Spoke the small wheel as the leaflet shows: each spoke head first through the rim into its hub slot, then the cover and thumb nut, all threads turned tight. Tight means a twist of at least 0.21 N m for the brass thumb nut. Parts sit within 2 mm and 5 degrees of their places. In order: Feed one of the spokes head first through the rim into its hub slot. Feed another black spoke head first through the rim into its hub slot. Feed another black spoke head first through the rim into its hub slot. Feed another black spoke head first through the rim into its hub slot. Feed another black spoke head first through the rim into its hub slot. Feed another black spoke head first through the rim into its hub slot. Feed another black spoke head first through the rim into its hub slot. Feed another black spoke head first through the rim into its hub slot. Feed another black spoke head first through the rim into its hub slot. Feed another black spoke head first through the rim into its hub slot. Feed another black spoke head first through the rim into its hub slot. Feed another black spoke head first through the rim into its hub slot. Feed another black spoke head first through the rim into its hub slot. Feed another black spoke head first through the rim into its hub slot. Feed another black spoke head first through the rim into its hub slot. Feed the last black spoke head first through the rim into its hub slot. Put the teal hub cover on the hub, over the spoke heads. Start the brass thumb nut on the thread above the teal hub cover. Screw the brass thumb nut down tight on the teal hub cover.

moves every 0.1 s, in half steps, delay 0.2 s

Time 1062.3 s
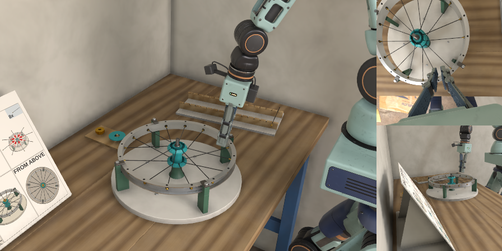C531 R531652494486599503535502594012e590510489

R576506597491576494500
R573514603493578494500
R565518603494574492500
R564524607494576492500
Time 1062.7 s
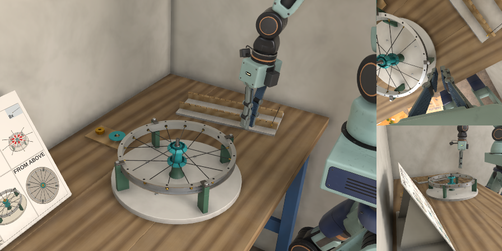C531 R551650515492600501583506555012e601509492

R560528604495574493500e488522551
R560532606498574491500e484526554
R553538598500566492500
R546548584502556492500
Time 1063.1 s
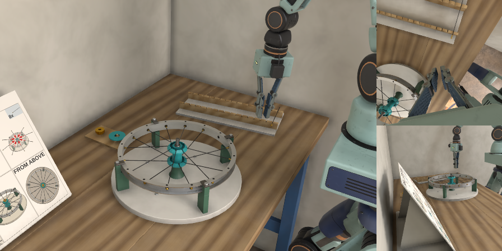C531 R564656538496600499600504501012e600514505

R532546557501538494500
R514540528503520497500
R502526509
R500510502
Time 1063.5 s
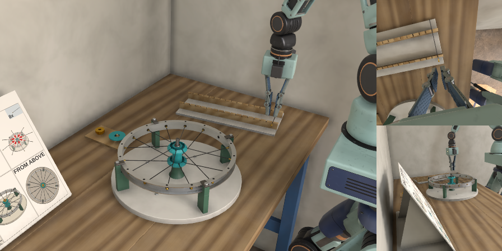C531 R573665554500600498593499465012e597522516

R500502500
hold
hold
R500518498500500500500
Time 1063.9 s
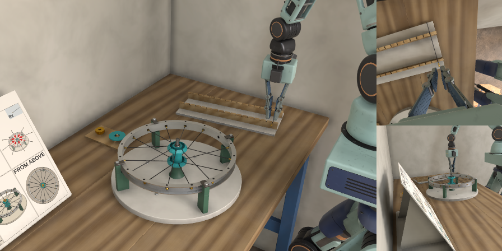C531 R573668554501600500593499463012e596522517

R502534498
R502534500
R500526500
R500520500
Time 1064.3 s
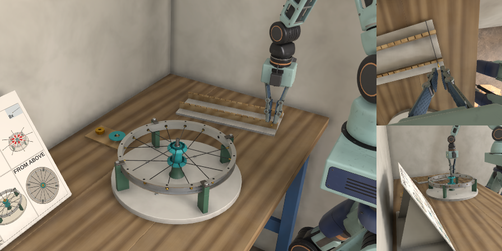C531 R574673554501600500593499464012e594525520

R500516500
R500508502
hold
R500500500
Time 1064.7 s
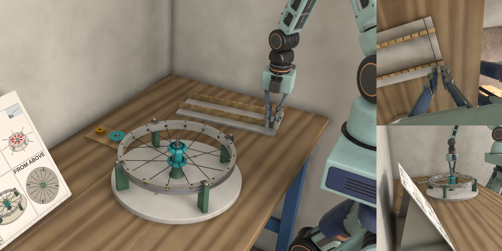C531 R574677554501600500593499464012e593528523

hold
R500500500500500500488
hold
hold
hold
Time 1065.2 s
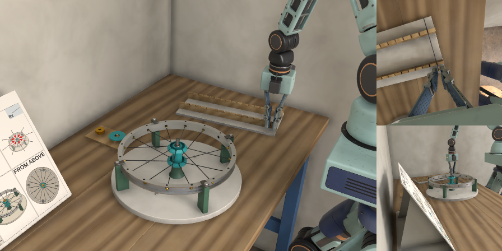C531 R574677554501600500593499464007e593528522

hold
hold
hold
hold
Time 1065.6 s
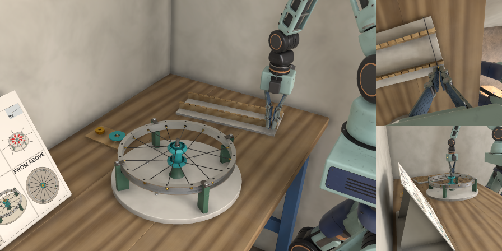C531 R574677554501600500593499464005e593528523

R500494500
R500484500500502500500
R498466498500516500500
R497452497502534498500
R493452494503556497500
R492460492503574495500
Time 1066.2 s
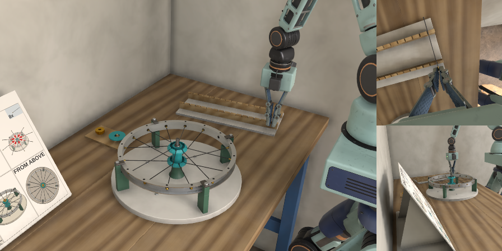C531 R573673554501600500591499459005e594525520

R491468494505584495500
R492472492507586495500
R491474494509584498500
R491476494511586498500
